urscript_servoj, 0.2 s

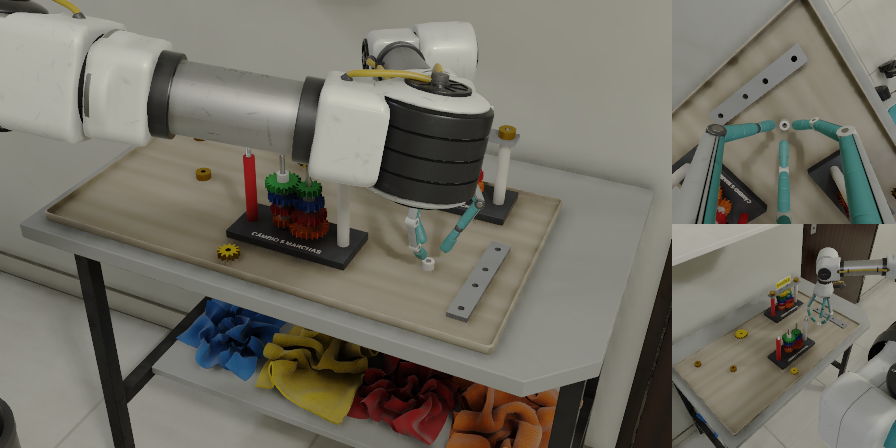R joints 75 70 -84 107 80 -80 -80, 538 -423 46, 0 0 -100, -47 88 0, 29, tips 0 -21 199, 18 11 200, -18 10 199. Torso joints 290. Base. Camera -379 -822 739, 71 43 -55, 52 -85 0
servoj([1.3165, 1.2232, -1.4682, 1.8701, 1.3881, -1.3995, -1.3994])
rq_move(213)
set_thumb([0.000, -0.021, 0.199])
set_index([0.018, 0.011, 0.200])
set_middle([-0.018, 0.010, 0.199])
set_torso([0.290])
set_base([0.000, 0.000, 0.0000])

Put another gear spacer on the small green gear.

servoj([1.2982, 1.2162, -1.4750, 1.8578, 1.3750, -1.3778, -1.4011])
rq_move(212)
set_index([0.018, 0.011, 0.199])
set_base([0.000, 0.000, 0.0003])
